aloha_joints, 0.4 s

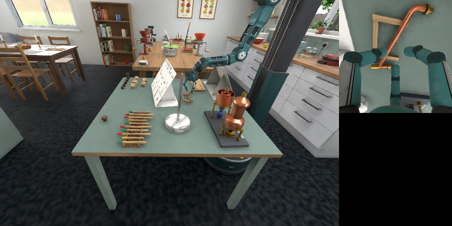R joints -12 9 74 -16 -45 -155, 484 60 78, 0 0 -100, -99 11 0, 37, tips 0 -27 152, 23 13 152, -23 13 152. Torso joints 836. Base. Camera 534 1176 594, 9 -82 -57, -99 -13 4
[-0.201, 0.149, 1.292, -0.282, -0.784, -2.699, 0.25, 0.000, -0.027, 0.152, 0.023, 0.013, 0.152, -0.023, 0.013, 0.152, 0.836, 0.000, 0.000, 0.000]

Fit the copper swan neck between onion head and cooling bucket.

[-0.207, 0.150, 1.271, -0.308, -0.763, -2.667, 0.25, 0.000, -0.026, 0.152, 0.023, 0.013, 0.152, -0.023, 0.013, 0.152, 0.836, 0.000, 0.000, 0.000]
